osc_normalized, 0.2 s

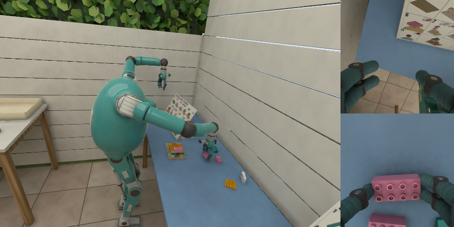R 563 -196 33, 0 1 -100, 16 99 1, 58, tips 0 -38 145, 12 36 147, -12 37 147. L 341 469 331, -1 0 -100, 30 -96 0, 50, tips 0 34 145, 12 -33 146, -12 -33 146. Base. Camera -20 -1117 827, 26 87 -42, 97 -24 9

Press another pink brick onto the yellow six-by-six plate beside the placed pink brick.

[-0.103, 0.041, 0.209, -0.001, 0.001, -0.235, 0.31, 0.000, 0.000, 0.000, 0.000, 0.000, 0.006, 0.000, 0.000, 0.000, 0.000, 0.000, 0.000, 0.000, 0.000, 0.000, 0.21, 0.000, 0.000, 0.000, 0.000, 0.000, 0.000, 0.000, 0.000, 0.000, 0.000, 0.000, 0.000]
